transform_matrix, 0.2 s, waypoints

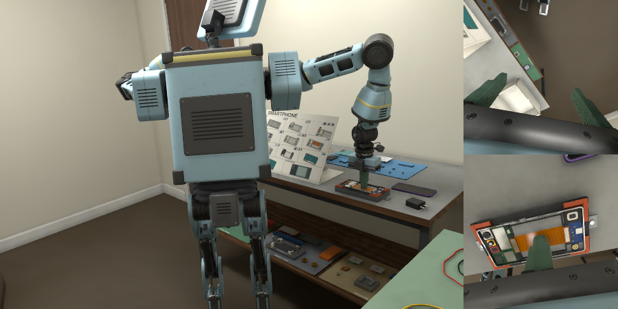R -28 -530 35, 1 -1 -100, -72 -70 0, 0. L 400 164 364, 0 0 -100, 0 100 0, 110. Base. Camera -1404 -126 613, 96 7 -29, 4 -100 -9
right matrix: 0.697 -0.717 0.006 -0.028 -0.717 -0.697 -0.005 -0.530 0.008 -0.001 -1.000 0.035; gripper: 0.000
left matrix: -1.000 0.000 -0.002 0.400 0.000 1.000 -0.003 0.164 0.002 -0.003 -1.000 0.364; gripper: 0.110
base: 0.000 0.000 0.000

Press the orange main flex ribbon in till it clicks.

right matrix: 0.697 -0.717 0.005 -0.028 -0.717 -0.697 -0.002 -0.530 0.005 -0.002 -1.000 0.029
left matrix: -1.000 -0.001 -0.002 0.400 -0.001 1.000 -0.003 0.163 0.002 -0.003 -1.000 0.364
